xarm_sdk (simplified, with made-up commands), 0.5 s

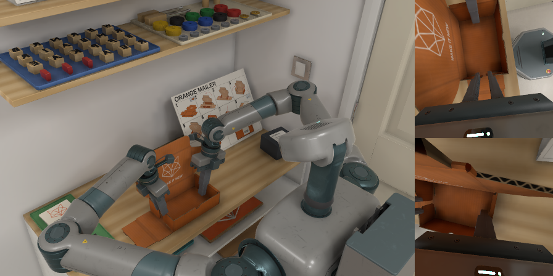R 564 -134 30, 1 19 -98, -3 -98 -19, 0. L 568 53 63, 0 -24 -97, -100 4 -1, 23. Base. Camera -250 641 1055, 59 -57 -57, -69 -72 2
right.set_servo_cartesian([564.1, -134.5, 30.1, -169.0, -0.4, -1.6])
right.set_gripper_position(0)
left.set_servo_cartesian([568.4, 53.1, 63.0, -179.2, -13.8, -92.4])
left.set_gripper_position(155)
base.move(0.0, 0.0, 0.0)

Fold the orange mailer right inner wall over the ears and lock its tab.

right.set_servo_cartesian([566.4, -126.2, 23.3, -149.9, -0.3, -2.0])
left.set_servo_cartesian([570.4, 60.5, 84.4, -180.0, -12.9, -91.8])
left.set_gripper_position(14)
base.move(-0.1, 0.1, 0.0)
